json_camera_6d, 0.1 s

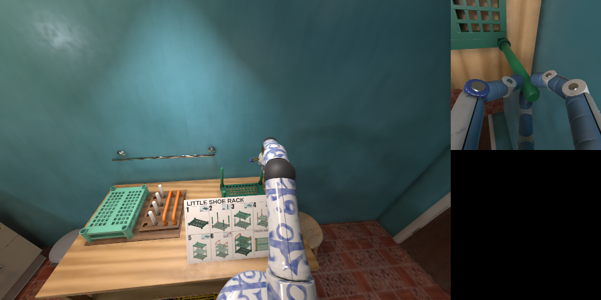R 245 109 969, 7 56 83, 35 -79 50, 12, tips 0 -12 145, 13 7 145, -14 8 146. Base. Camera 826, 0 -83 -56
{"arm": {"position": [0.245, 0.109, 0.969], "rotation": [-0.933, -0.255, 0.253, 0.352, -0.792, 0.499], "gripper": 0.012, "thumb": [0.000, -0.012, 0.145], "index": [0.013, 0.007, 0.145], "middle": [-0.014, 0.008, 0.146]}, "base": [0.000, 0.000, 0.000]}

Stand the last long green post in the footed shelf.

{"arm": {"position": [0.245, 0.118, 0.974], "rotation": [-0.933, -0.255, 0.254, 0.352, -0.792, 0.499], "gripper": 0.009, "thumb": [-0.001, 0.001, 0.138], "index": [-0.018, -0.004, 0.122], "middle": [0.018, -0.003, 0.122]}, "base": [0.000, 0.000, 0.000]}
